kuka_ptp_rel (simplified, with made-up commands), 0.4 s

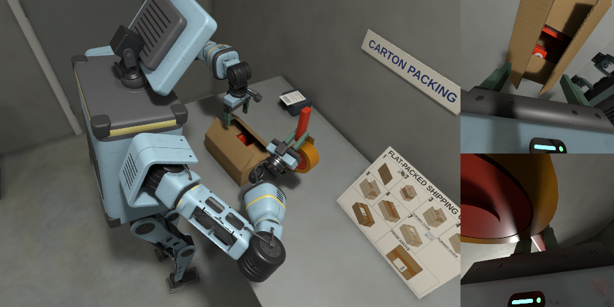R joints 71 67 -88 126 -66 -58 -59, 495 -242 330, 86 27 44, -26 96 -8, 22. L joints 98 19 -82 104 89 -97 15, 395 33 216, 0 0 -100, -94 -34 0, 96. Torso joints 506. Base. Camera -68 -773 1066, 31 57 -76, 89 -45 2

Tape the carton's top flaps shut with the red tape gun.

R: PTP_REL {A1 0.71, A2 -0.91, A3 -0.13, A4 -0.96, A5 -6.73, A6 2.53, A7 1.97}
R: GRIP(0.0)
L: PTP_REL {A1 -0.05, A2 0.00, A3 -0.02, A4 -0.03, A5 -0.01, A6 0.02, A7 -0.03}
